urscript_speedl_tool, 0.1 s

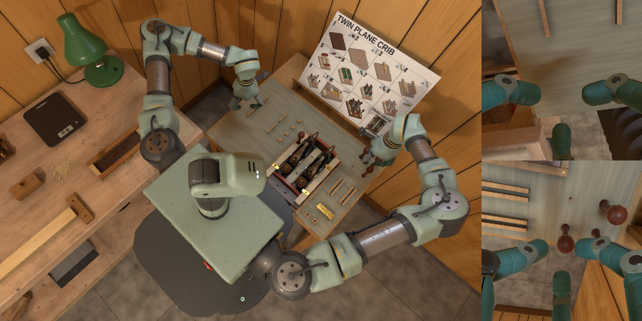R 467 1005 426, -2 100 1, 91 2 42, 29, tips 0 -22 147, 20 11 147, -19 11 146. L 16 1003 654, 0 100 0, 91 0 -41, 40, tips 0 28 133, 24 -14 132, -24 -14 133. Base. Camera 1153, 0 92 39, 100 0 0

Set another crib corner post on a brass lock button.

speedl(in_tool([-0.033, 0.022, 0.121, 0.02, 0.00, -0.53]), a=5) # right
rq_move(203) # right
set_thumb([0.000, 0.000, 0.000]) # right
set_index([0.000, 0.000, 0.000]) # right
set_middle([0.000, 0.000, 0.000]) # right
speedl(in_tool([-0.002, 0.004, -0.001, 0.00, 0.00, 0.00]), a=5) # left
rq_move(183) # left
set_thumb([0.000, 0.000, 0.000]) # left
set_index([0.000, 0.000, 0.000]) # left
set_middle([0.000, 0.000, 0.000]) # left
set_base([0.000, 0.000, 0.00])
